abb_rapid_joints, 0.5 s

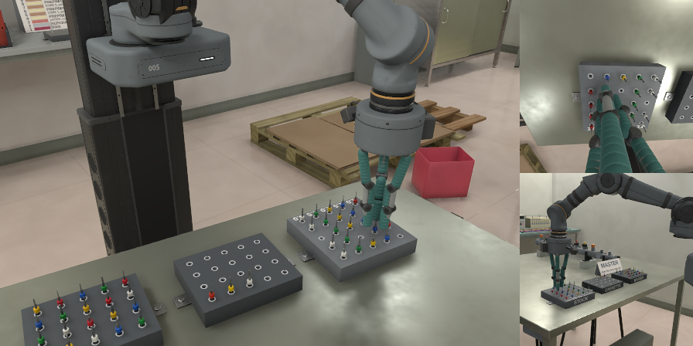R joints 5 -23 64 66 -16 59 -36, 666 131 58, -1 0 -100, 61 -79 -1, 15. Torso joints 793. Camera 1087 -406 484, -73 51 -46, 58 81 -1
MoveAbsJ [5.5,-23.4,64.0,65.7,-15.6,59.3,-35.8], vmax, fine, tool0;
g_MoveTo 15.0;
Set_torso [793.5];

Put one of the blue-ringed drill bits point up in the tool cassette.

MoveAbsJ [5.6,-23.5,65.9,65.5,-14.8,56.9,-35.3], vmax, fine, tool0;
